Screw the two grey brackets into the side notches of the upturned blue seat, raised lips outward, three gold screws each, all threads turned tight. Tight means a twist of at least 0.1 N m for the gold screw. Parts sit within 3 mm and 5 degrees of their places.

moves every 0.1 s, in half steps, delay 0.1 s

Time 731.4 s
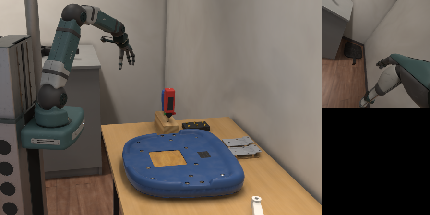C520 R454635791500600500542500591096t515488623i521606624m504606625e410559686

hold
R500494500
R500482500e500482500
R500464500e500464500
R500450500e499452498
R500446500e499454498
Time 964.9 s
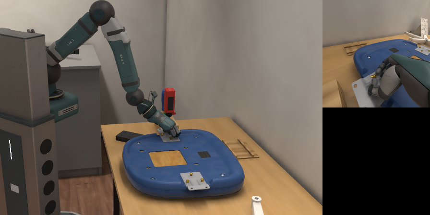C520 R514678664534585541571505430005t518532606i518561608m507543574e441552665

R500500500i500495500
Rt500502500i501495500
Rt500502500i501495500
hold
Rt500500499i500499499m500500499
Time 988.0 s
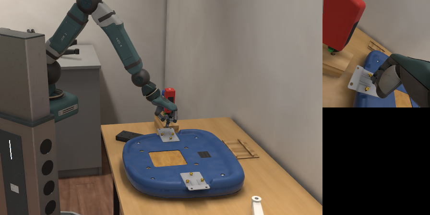C520 R509665663500600500599500490000t521544581i518546624m506544574e428541668

hold
hold
Ri500501500
Rt499501507i498509502
Rt498492529i497528505
Rt495468542i497547502
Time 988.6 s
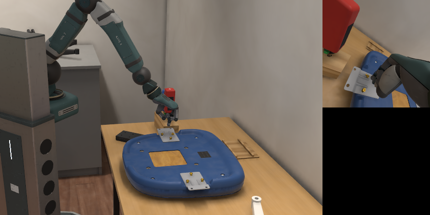C520 R509665663500600500599500489000t521544585i517550625m506544574e427541668

Rt495449534i499547499
Rt496454515i500535495
Rt499472500
Rt500488497
Rt500494499
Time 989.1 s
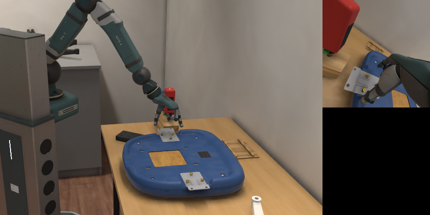C520 R509665663500600500599500489069t515490623i515605624m506544574e428541668

hold
R500500500502504500500t500514501i500491501
R500502500506510498500t500517499i500488501
R500502498510516494500t500515498i500487500
R500504498512518494500t500510492i500487491
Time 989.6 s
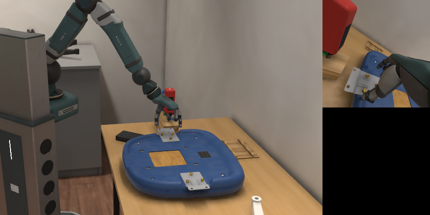C520 R509665663502600504599499483050t516504623i515593625m506544574e428542668

R500502498514520494500t500512484i500486483
R502502498514520494500i501489484
R502502496514518492500t500511490i501491491
R500504496512518494500t501511497i502490498
R500504498514518494500t502511499i502488500
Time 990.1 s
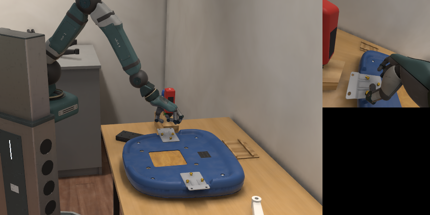C520 R509666663509598515594496467023t516520607i516573608m506544574e428542667

R500504498514518494500t502509500i501495500
R500502498514518492500t501506500i501495500
R500502496514518492500i500497500
R500502496514518494500t499493499i500496499m500500499
R500504498514516494500t499495500i500498500m501500500
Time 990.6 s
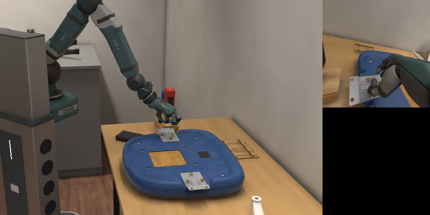C520 R510666662518595525587496451011t518528607i518564608m506544574e429543666

R500504498514516494500t500498499i500499499
R500504498514518492500t500502500m500500499
R500504498514518492500i499500500m499500500
R500504498514516494500i500500501
R500502498514516494500t500501500i500499500m500500499
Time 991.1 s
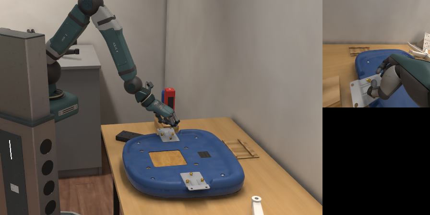C520 R510667662528590534579498439012t517527606i518564608m506543574e431544666

R500502498516516492500t500501500i500499500m500500501
R500504498516518492500t500502499i500499499m500500499
R500504498516516492500t500501500m500500501
R500504498514516494500t500501500m500500499
R498504498514514494500m500500498
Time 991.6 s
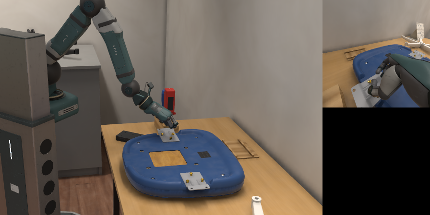C520 R511668662539583541569503428009t517529606i518563607m506543573e433545665

R498504498510510496500t500501501i500501501m500500501
R500500500
R500500500502502498500
hold
R500500500500500500500
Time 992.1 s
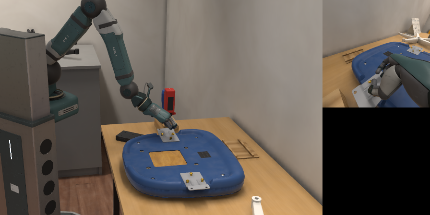C520 R511668662543580543565505424009t517530607i518564608m506543574e433546665

hold
hold
R508518504498498502500
R516536508498496502500
R514538510498496502500
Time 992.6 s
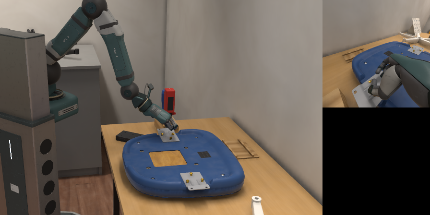C520 R512670663542580543566505425009t517530607i518564608m506543574e434546665

R508524506
R502514502
R500512500
R500510500
R500508500500500500500
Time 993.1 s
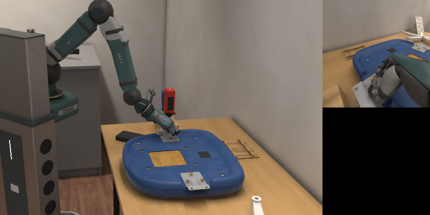C520 R513676664541581543567505426009t517530607i518564608m506543574e440551665

R500508500
R500510500
hold
hold
hold
